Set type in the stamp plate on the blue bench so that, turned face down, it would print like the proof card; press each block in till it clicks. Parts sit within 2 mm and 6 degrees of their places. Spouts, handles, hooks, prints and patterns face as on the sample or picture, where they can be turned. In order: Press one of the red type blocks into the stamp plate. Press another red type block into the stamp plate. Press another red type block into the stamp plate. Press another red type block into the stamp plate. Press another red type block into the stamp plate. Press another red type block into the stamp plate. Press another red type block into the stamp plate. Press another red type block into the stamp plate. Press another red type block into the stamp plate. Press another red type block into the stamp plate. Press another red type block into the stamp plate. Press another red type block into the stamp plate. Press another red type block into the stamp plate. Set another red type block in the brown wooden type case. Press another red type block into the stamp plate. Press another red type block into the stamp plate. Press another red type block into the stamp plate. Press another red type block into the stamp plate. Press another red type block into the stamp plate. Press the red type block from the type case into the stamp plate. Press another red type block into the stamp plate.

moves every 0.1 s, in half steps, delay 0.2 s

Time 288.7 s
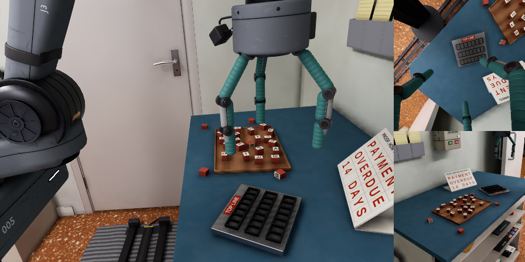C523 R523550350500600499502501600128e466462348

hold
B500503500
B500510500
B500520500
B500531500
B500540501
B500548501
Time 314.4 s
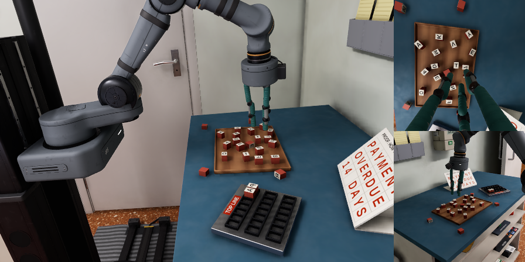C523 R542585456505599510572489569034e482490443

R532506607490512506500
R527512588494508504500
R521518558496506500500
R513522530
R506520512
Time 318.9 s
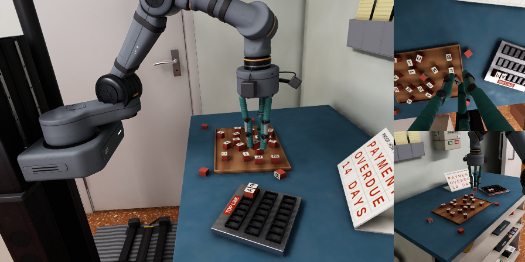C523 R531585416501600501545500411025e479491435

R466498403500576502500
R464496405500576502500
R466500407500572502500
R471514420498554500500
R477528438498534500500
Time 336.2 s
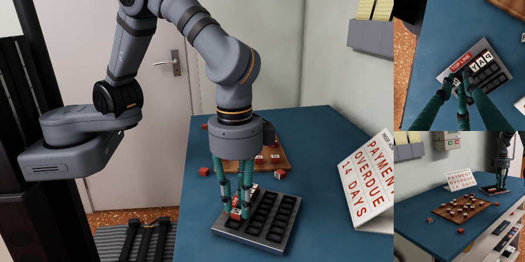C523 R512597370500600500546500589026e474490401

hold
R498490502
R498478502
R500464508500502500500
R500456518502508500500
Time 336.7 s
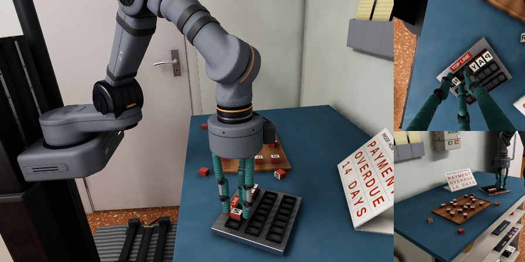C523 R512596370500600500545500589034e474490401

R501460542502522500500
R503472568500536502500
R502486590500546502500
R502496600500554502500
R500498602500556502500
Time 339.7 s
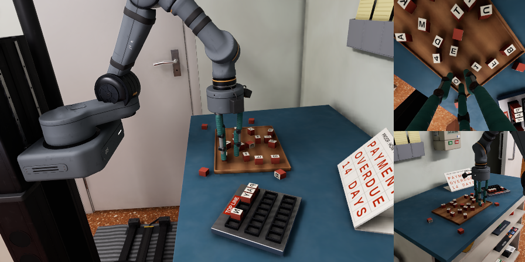C523 R513599435500600500600500490034e470486444

hold
R500502500
hold
hold
hold
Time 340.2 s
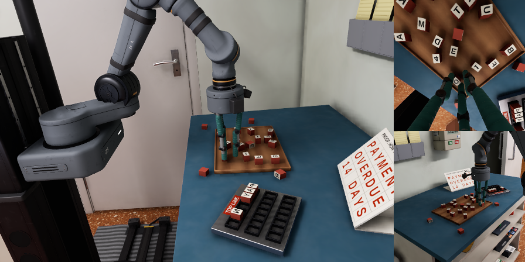C523 R512600435500600500600500490026e470486444

hold
hold
hold
R500486500
R502468498
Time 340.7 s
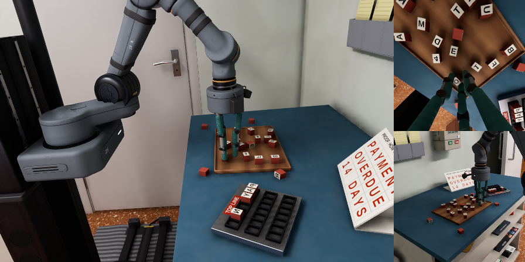C523 R513600435500600500600500490025e470486444

R504452492502494500500
R508446482502486500500
R519456458500468500500
R529470434500452500500
R537482415502442502500
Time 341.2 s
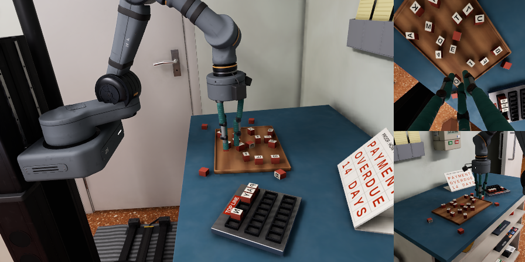C523 R514589432501600500600499499025e466483443

R542492405502436500500
R542494403500432498500
R540494403500432498500
R540494403500434498500
R538498405500436498500
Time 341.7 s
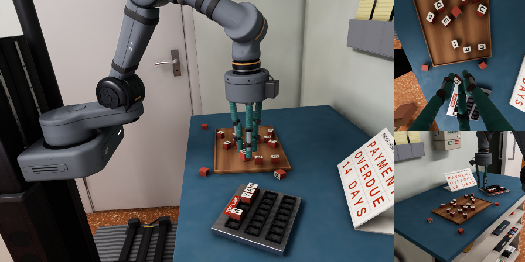C523 R523585410500600500588500548025e474486428

R531512423500446498500
R523526444500462498500
R515532468498478498500
R506530486
R500518498498498498500
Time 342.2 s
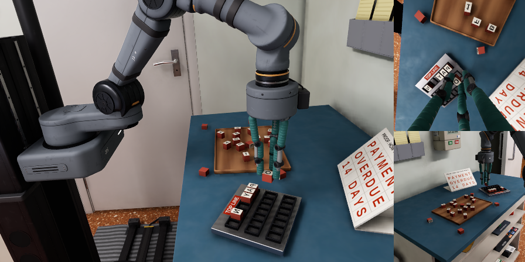C523 R533588387499600501550500587025e483492410

hold
R500500502500500500500
hold
hold
R498506500500498500500
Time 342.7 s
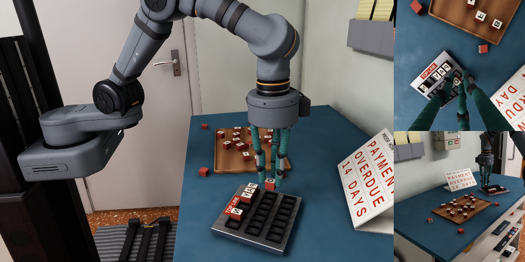C523 R533591386500600500548500588025e484494409

R498514500
R500520500
R500520500
R500516500
R500512500
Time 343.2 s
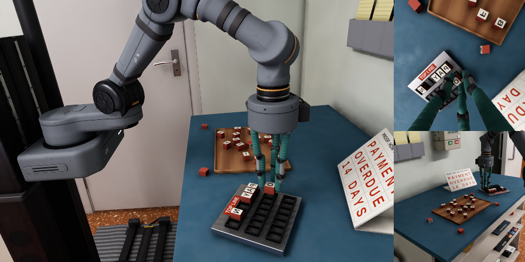C523 R533594386500600500547500588025e485495409

hold
hold
hold
R500510500
R500520500
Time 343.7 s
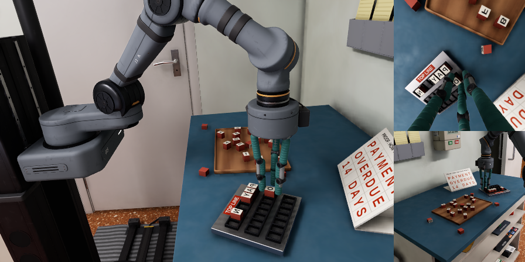C523 R533597386500600500547500588025e486496408

R500524500
R500530500
R500530500
hold
hold
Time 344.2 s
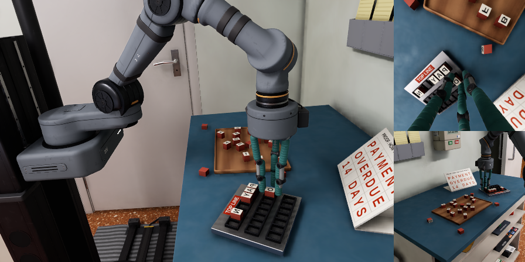C523 R533597386501600499547501588025e486496409

R498518500
R498508500
R498502500
R498498500
R498496500
hold
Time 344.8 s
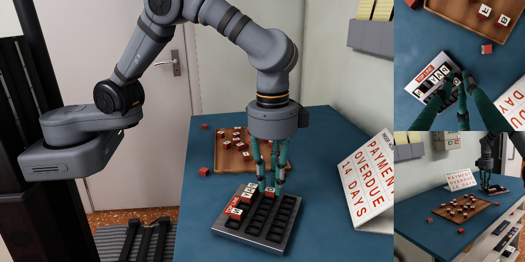C523 R533597386501600499547500588025e486496409

hold
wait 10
R498496500500500502510
R498496500500500502508
hold
hold
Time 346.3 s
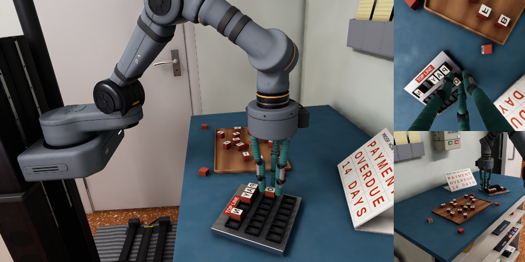C523 R533597386500600500547500588025e486496409

R500500500
R500486500
R500468504500502500500
R500456516500510500500
R497456534500522500500
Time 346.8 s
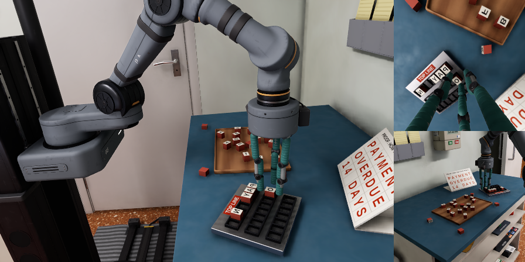C523 R533595386500600500547500588033e485495409

R495468562500540500500e485484552
R493482588500554500500
R490492604500562502500
R490498606500564502500
R490500606500566502500
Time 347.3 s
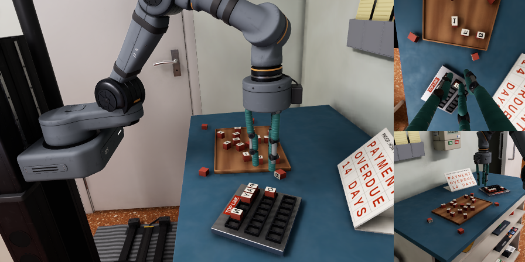C523 R532586399501600500570500571034e481490419

R488502602500564502500
R488508590500554500500
R491516568500540500500
R495522540502524500500
R498524518502510500500
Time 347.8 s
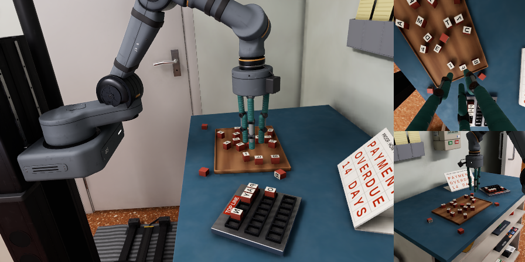C523 R529586427500600499598500521034e477488438

R498516506
R500504502
R500500500500500500500
hold
R502502500
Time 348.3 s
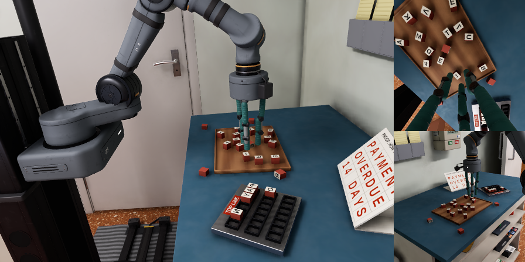C523 R528591433500600500600500510034e477489441

R502512500
R500524500
R500532500
R500530498
R500524498
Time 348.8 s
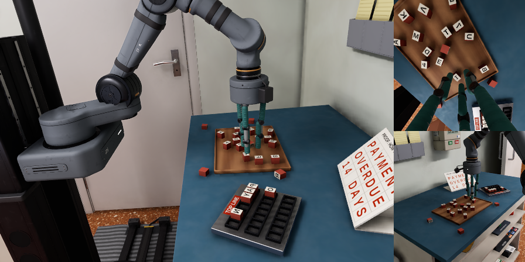C523 R528594433500600500600500510034e478490441

R500516500
R500508500
hold
R500500500
hold
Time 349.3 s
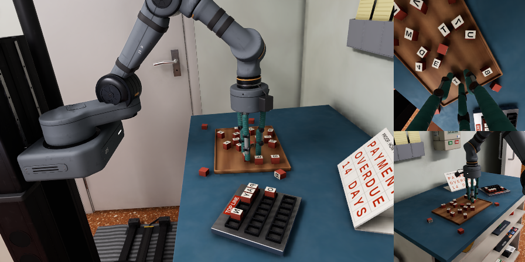C523 R528599432500600500600500509034e481492441

R500500500500500500466
R500502500
R500504500
hold
hold
hold
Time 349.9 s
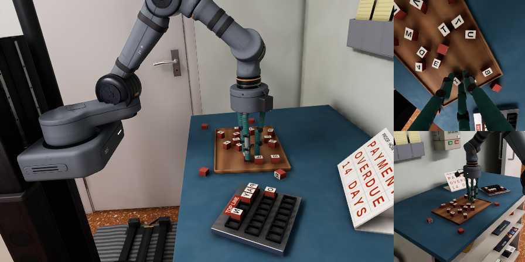C523 R528599432500600500600500509026e481492441

hold
hold
hold
hold
R500488500
R502470500
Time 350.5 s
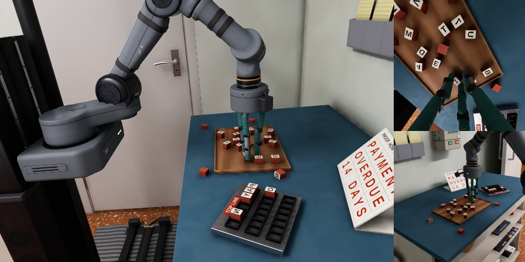C523 R528599432500600500600500509025e481492441

R502454492500508500500
R504448480500522500500
R509456460500544502500
R515470442500564502500
R517484428500576502500
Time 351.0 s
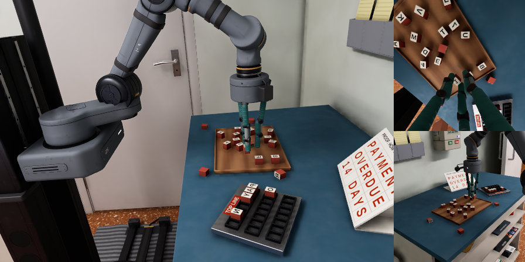C523 R529591430501600500600499502025e477489440

R517492422500582500500
R517496420500582500500
R515496422500582500500
R515496424498584500500
R515496422498584500500
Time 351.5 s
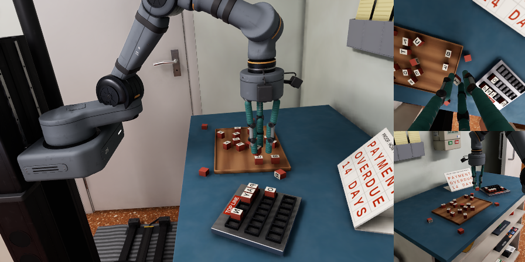C523 R533586411499600501577501436025e481492429

R515496424498584500500
R513496426500584500500
R513498428500582500500
R513502430498580500500
R511514440498568500500
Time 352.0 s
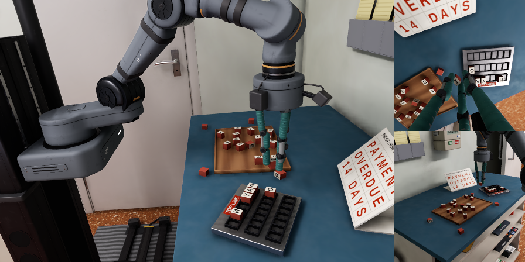C523 R537584391499600500508501400025e486498416

R509526454500552500500
R506532472500532500500
R504530488498514498500
R502518498498504498500
hold
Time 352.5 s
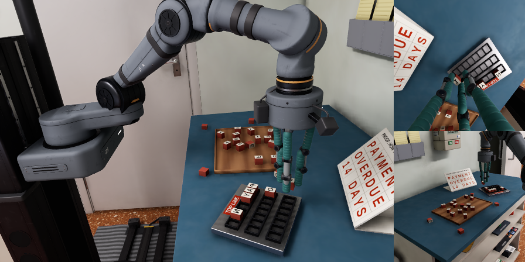C523 R540589376499600501453500412025e491506406

hold
hold
R498506500500498500500
R496512502500496500500
R498516502500496500500
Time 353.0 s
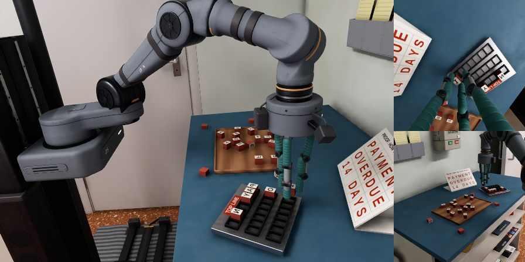C523 R540591376500600500452500413025e491507406

R500518500
R500516500
R500512500
R500506500
hold
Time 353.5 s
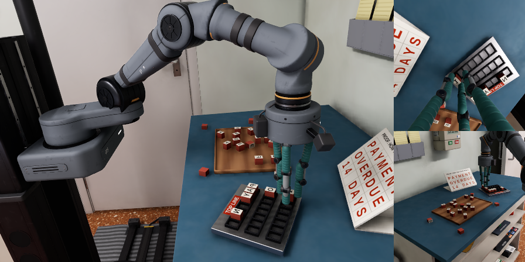C523 R540596376500600500454500411025e491508406

hold
hold
R500510500
R500520500
R500524500
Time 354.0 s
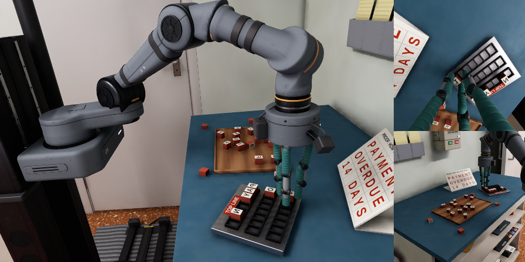C523 R540597376500600500454500411025e491509406

R498528500
hold
hold
hold
R498518498
R498508498
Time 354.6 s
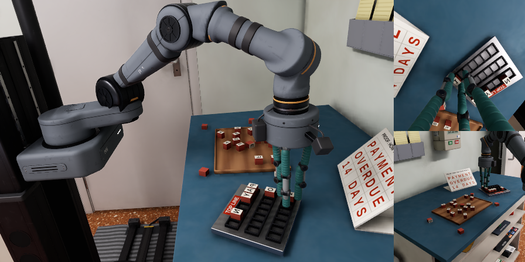C523 R540597376502600500454501411025e491509406

R498502500
R498498500
R498496498
hold
hold
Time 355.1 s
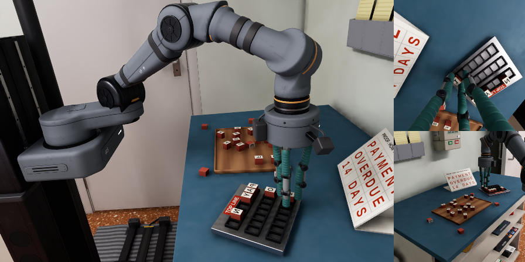C523 R540597376501600500454500411025e491509407

hold
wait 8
R498496498500500502510
R498496498500500502508
hold
hold
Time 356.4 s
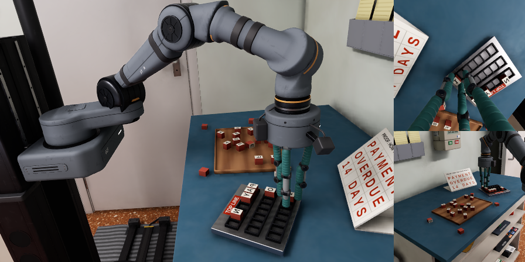C523 R540597376500600500453500412028e491509406

R502498502
R500484502
R500468504500498500500
R504458516500492500500
R507454536500484500500
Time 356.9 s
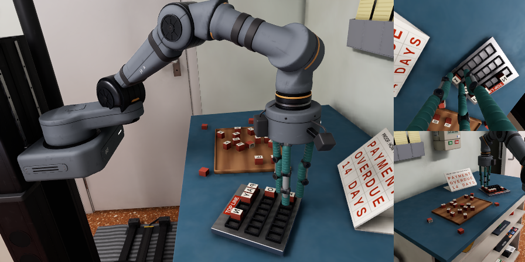C523 R539594376500600500454500411034e491508406

R511466566500468500500
R516482594500452500500
R520494614500442500500
R522500618500438500500
R520502620500436500500
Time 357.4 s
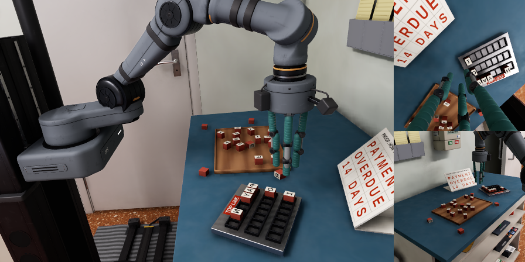C523 R543586393500600500481500402034e490502415

R520500618500436500500
R522500620502436500500
R522500620502436500500
R520500620502436500500
R520500624500436500500
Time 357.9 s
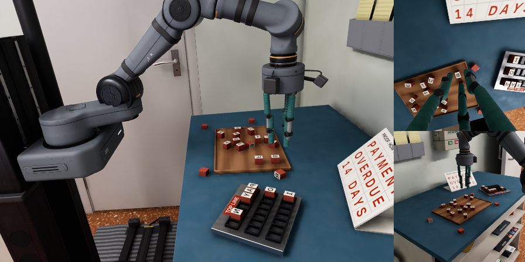C523 R548586426500600500541500409034e491500434

R520500624500438500500
R520502620502440500500
R516508606502450500500
R513514584502466498500
R509522554502482498500
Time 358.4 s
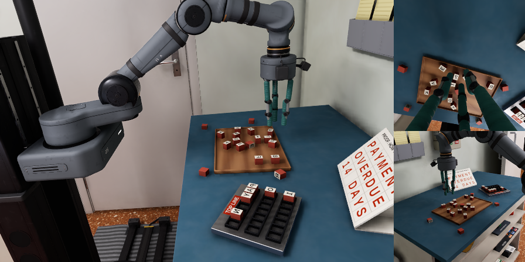C523 R554586460499600499585500448034e496504451

R506524526502492500500
R504516506
R502506500
hold
hold
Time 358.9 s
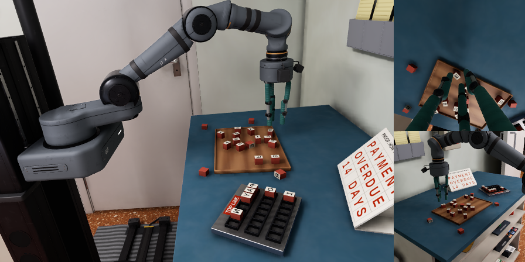C523 R555591470499600500591501459034e498510458

R498510500
R498522498500502498500
R498530500
R500530500
R500526500
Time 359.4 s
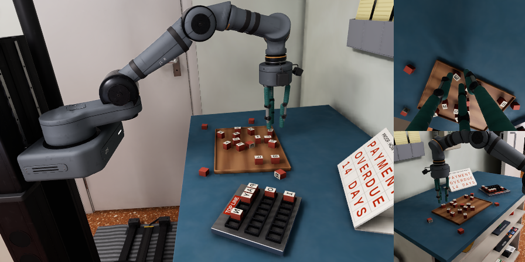C523 R555594470500600500591500458034e498510458

R500518498
R500508500
R500502500
hold
hold
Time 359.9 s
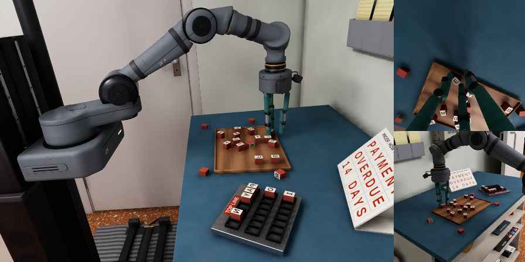C523 R555599470500600500591500458034e499511458

R500502500500500500466
hold
R500502500
hold
hold
hold
